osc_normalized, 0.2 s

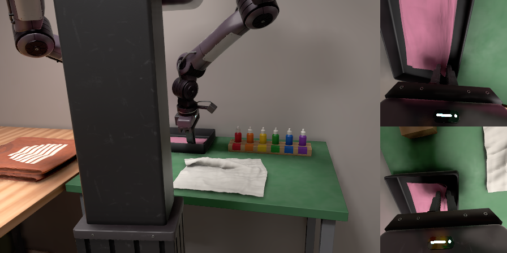R 496 -38 27, 22 -4 -98, -96 17 -22, 14. L 530 158 27, 21 -3 -98, -96 17 -22, 13. Base. Camera -594 -161 416, 95 11 -29, 10 -99 -4

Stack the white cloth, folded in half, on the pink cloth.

[-0.050, 0.007, 0.072, 0.021, 0.080, 0.000, 0.75, -0.048, 0.007, 0.076, 0.015, 0.082, 0.001, 0.75, 0.000, 0.000, 0.000]
